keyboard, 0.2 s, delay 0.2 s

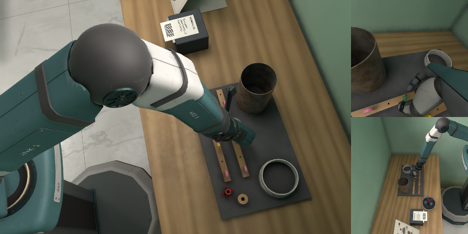R 100 874 301, -14 86 50, 79 40 -46, 17, tips 15 24 124, 15 69 125, 6 43 74. Base. Camera 945, -8 93 36, 100 8 0

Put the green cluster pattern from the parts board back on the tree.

> a2 f3 e1 x1
